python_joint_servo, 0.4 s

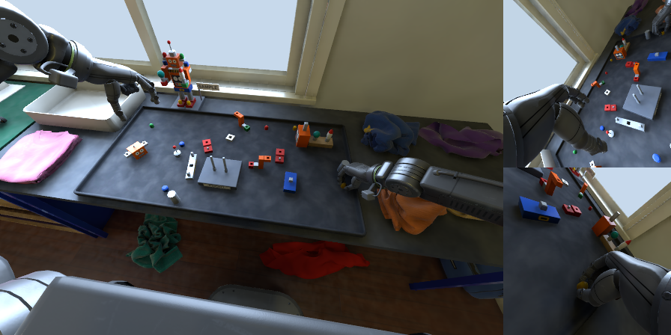R joints 85 67 -111 113 54 -33 35, 522 -243 19, 0 0 -100, 87 49 0, 9, tips 13 28 104, 20 50 105, 5 49 105, -8 34 52, -17 34 47. L joints 121 83 -101 115 99 -67 3, 498 322 280, 1 0 -100, -87 50 -1, 69, tips 13 2 104, 20 -80 105, 5 -80 105, -9 -34 55, -18 -33 50. Torso joints 606. Base. Camera 168 10 549, 58 9 -81, 14 -99 0
right.servo_j([1.488, 1.169, -1.939, 1.965, 0.945, -0.570, 0.611])
right.gripper.move(0.009)
right.move_thumb(0.013, 0.028, 0.104)
right.move_index(0.020, 0.050, 0.105)
right.move_middle(0.005, 0.049, 0.105)
right.move_ring(-0.008, 0.034, 0.052)
right.move_little(-0.017, 0.034, 0.047)
left.servo_j([2.117, 1.444, -1.764, 2.007, 1.721, -1.172, 0.061])
left.gripper.move(0.069)
left.move_thumb(0.013, 0.002, 0.104)
left.move_index(0.020, -0.080, 0.105)
left.move_middle(0.005, -0.080, 0.105)
left.move_ring(-0.009, -0.034, 0.055)
left.move_little(-0.018, -0.033, 0.050)
torso.move(0.606)
base.move(0.000, 0.000, 0.000)

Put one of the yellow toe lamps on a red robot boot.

right.servo_j([1.599, 0.987, -1.953, 1.859, 1.372, -0.554, 0.119])
right.gripper.move(0.000)
right.move_thumb(0.014, 0.037, 0.102)
right.move_index(0.019, 0.045, 0.104)
right.move_middle(0.005, 0.044, 0.103)
right.move_ring(-0.008, 0.034, 0.049)
right.move_little(-0.018, 0.034, 0.045)
left.servo_j([2.117, 1.445, -1.764, 2.006, 1.721, -1.173, 0.060])
left.move_thumb(0.012, 0.001, 0.104)
